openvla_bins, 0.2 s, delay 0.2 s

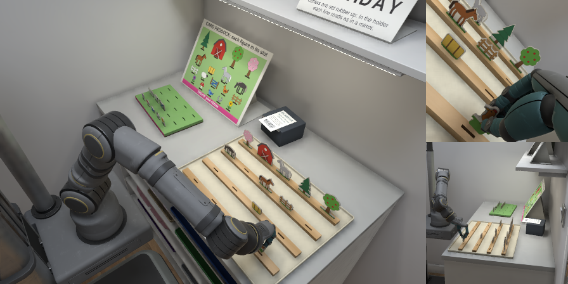R 120 256 762, 9 69 72, 80 -47 36, 0, tips 13 34 104, 18 45 105, 3 45 105. Base. Camera 769, -1 -73 -68

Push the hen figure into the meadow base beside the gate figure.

128 128 128 128 128 128 0 128 128 128 128 128 128 128 128 128 128 128 128
